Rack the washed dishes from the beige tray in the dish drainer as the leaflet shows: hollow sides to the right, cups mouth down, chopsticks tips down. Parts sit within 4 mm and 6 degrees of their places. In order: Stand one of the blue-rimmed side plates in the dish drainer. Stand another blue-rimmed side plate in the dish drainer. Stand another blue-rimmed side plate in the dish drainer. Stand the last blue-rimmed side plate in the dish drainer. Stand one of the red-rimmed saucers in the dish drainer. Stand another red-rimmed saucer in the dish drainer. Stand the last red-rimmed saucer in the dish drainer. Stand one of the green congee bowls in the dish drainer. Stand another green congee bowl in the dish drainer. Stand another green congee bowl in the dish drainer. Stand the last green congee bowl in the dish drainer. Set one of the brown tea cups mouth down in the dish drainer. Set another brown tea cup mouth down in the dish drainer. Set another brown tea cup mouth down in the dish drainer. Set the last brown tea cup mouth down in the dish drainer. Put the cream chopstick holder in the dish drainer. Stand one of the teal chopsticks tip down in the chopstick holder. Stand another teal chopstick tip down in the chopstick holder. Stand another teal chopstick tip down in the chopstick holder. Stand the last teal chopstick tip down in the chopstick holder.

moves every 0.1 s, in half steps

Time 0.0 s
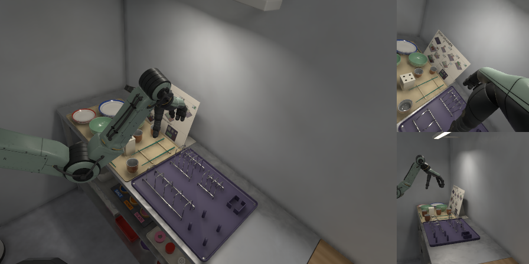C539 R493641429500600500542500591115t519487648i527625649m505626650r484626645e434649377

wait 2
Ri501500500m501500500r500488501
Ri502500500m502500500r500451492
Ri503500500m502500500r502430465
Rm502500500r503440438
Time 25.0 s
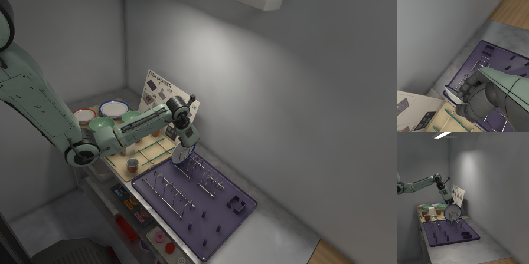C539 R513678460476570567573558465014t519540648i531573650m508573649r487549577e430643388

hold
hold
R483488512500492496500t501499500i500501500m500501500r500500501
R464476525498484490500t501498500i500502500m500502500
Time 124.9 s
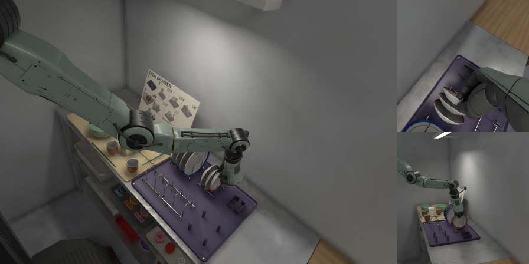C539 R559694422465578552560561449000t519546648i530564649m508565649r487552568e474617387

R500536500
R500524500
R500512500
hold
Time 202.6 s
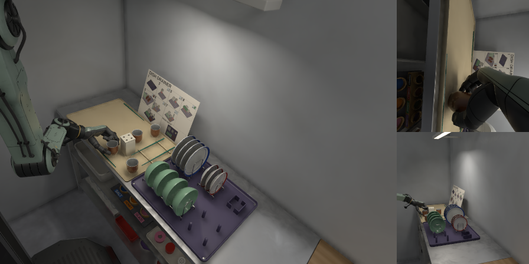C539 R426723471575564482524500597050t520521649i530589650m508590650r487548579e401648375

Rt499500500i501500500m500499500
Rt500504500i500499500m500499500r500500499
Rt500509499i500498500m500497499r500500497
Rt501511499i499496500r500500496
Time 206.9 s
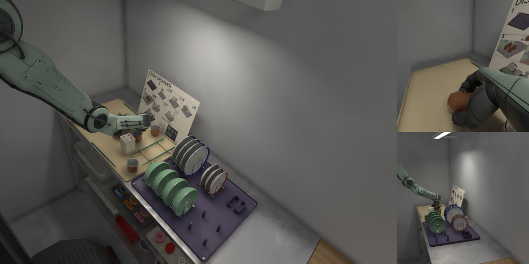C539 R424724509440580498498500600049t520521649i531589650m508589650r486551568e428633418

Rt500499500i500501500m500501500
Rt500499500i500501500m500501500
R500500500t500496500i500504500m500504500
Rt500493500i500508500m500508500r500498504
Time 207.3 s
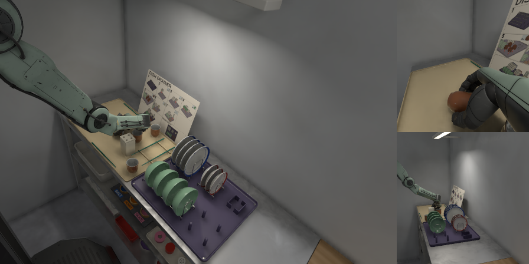C539 R424725509440580498498500600053t520519649i531591650m508591650r486551568e428633418

Ri500508500r500497507
Rr500497508
Rt499499500m500502500r500499507
Rr500500505
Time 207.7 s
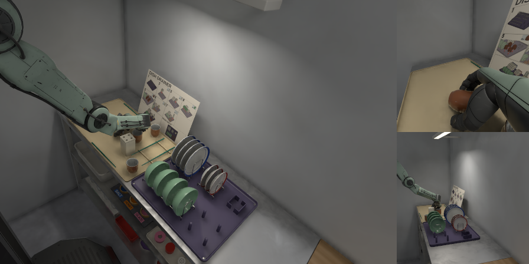C539 R424725509440580498498500600066t520513649i531599650m508598650r486548576e428633418

hold
Rr500500502
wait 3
R500498500
hold
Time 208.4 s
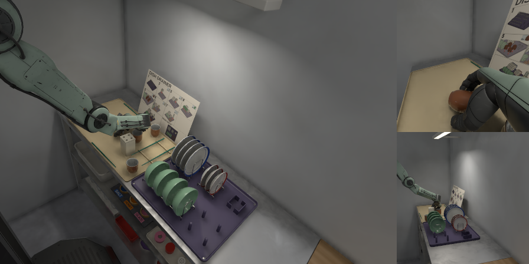C539 R424724509440580498498500600066t519513649i531599650m508599650r486548580e428633418

R500496500502500496500
R498496499500500491500
R494498499500500480500
R494498499500500471500
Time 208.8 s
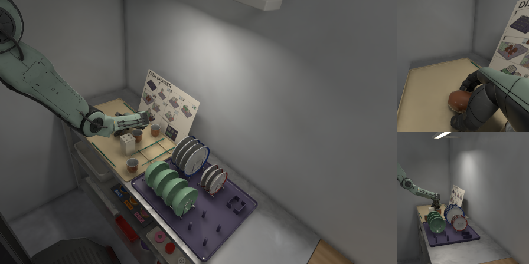C539 R424724509447585499498500600066t519514649i531599650m508599650r486548580e424637413

R492498498500500462500
R489496499501500454500
R487496499503500451500
R488498501501500450500
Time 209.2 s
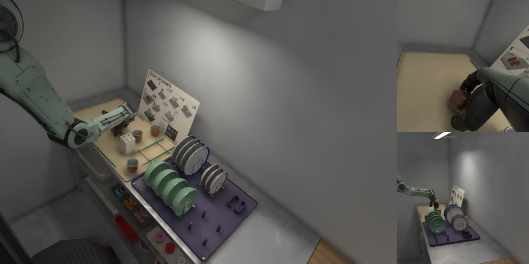C539 R423724509477597499498500600066t519514649i531599650m508599650r486548580e413643402

R488500501500500452500
R489500499501498454500
R489500499501498454500
R489502499501500456500
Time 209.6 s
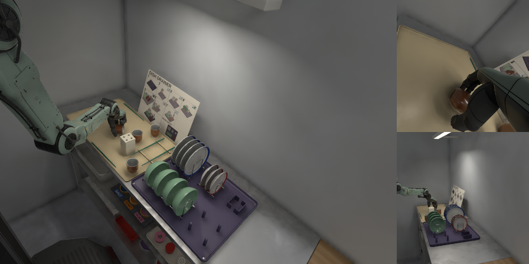C539 R422724509513599500498500600066t519514649i531599650m508599650r486548580e406645397

R491502500502500459500i500499500
R492504498502500459500
R492504498502500459500t500501500m500499500
R491504500501498461500
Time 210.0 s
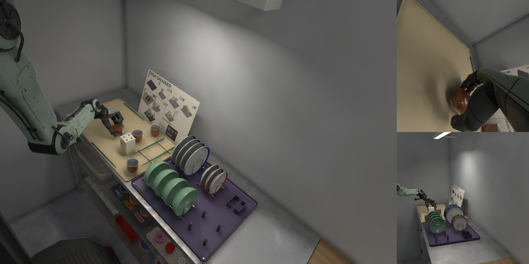C539 R422724509543590501498500600065t519514649i531598650m508599650r486548580e402645396

R493506501499498460500
R494506499500500458500
R494506499501500456500t500501500i500499500m500499500
R493506501502500457500
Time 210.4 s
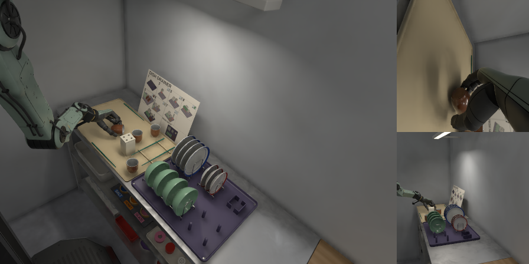C539 R421724509569572501498500600064t519514649i531598650m508598650r486548580e398644401

R493504501502500463500t500504500i499498500m500498500r500500499
R496502500499500473500t500501500i500499500r501500500
R500502500500500487500t500504500i500495500m500495500r501500500
R500500500500500496500t500504500i500495500m500495500r500500501
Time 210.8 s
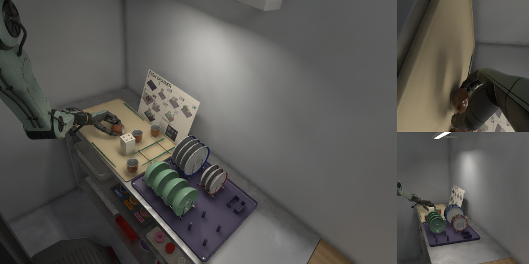C539 R421724509583556502498500600060t519517649i531596650m508595650r487548579e393641408

Ri500495500m500495500
Rt500504500i500495500m500495500
Rt500504500i500495500m500495500
Rt500504500i500495500m500495500
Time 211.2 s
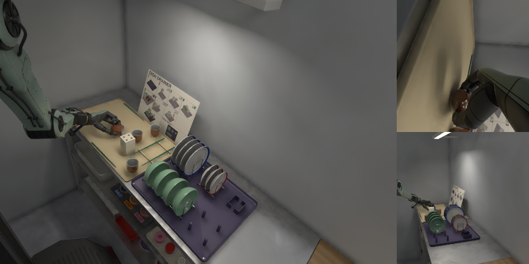C539 R421724509583556502498500600049t519521649i531589650m508589650r487548580e393641408

Rt500500499i500499500m500499500
Rt500504499i500499500m500498499r500500499
Rt501509499i499497500m500497499r500500496
Rt501511499i499496499m500495498
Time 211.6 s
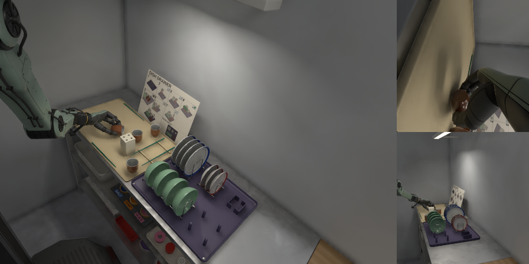C539 R421724509583556502498500600047t520522648i531588650m508589650r487548578e393641408

Rr500500496
Rt501511499i500494499m500493499r500500497
Rm500494499r500500497
Rr500500497
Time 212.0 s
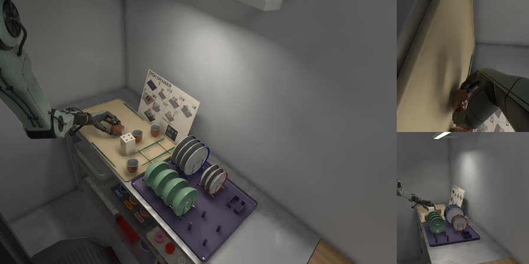C539 R421724509583556502498500600046t520522649i531587650m508588650r487548574e393641408

R502498501r500501497
R502478501
R506456501503502504500t500511498r500501497
R521438499510510511500
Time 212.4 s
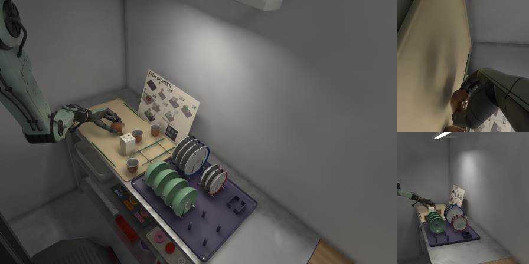C539 R422718509581558501500498600046t520522649i531587650m508588650r487549570e394642404

R536430499518516517500r500501497
R550428492521520521500
R563430479523522522500
R572432469523522522500r500502499
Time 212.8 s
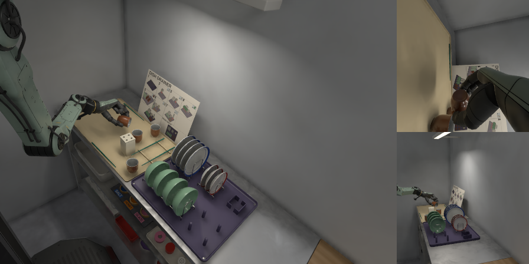C539 R434703506570571500517483597046t520522649i531587650m508588650r487550568e399646393

R581434454521522521500
R591436441521522521500
R595444434522520519500
R595450429520520518500
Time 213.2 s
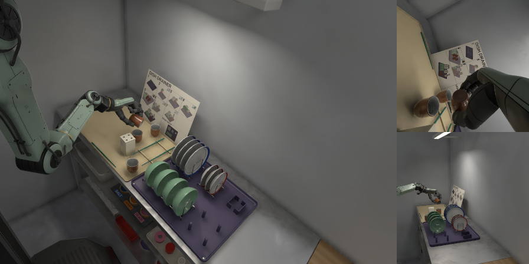C539 R453690493557582503535472589046t520522649i531587650m508588650r487552567e403648378

R594454427518520517500
R592458426517518517500
R590466425517518517500
R586470425516518514500
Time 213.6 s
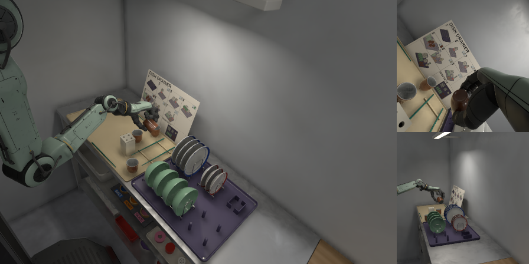C539 R473681476545589508551467579046t520522649i531587650m508588650r487552567e401648368

R583474426514516513500
R579478429514514513500
R578482428514514513500
R576484427514516513500
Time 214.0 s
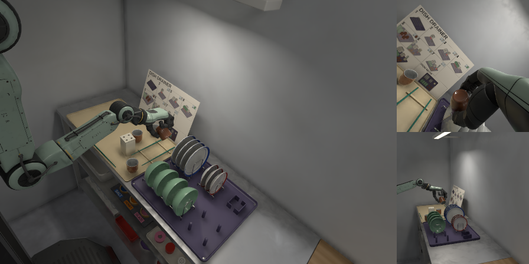C539 R490677460535593514563465569046t520522649i531587650m508588650r487552567e397648365

R576484427514516513500
R577488425512514512500
R575492425511514514500
R576496423513516515500
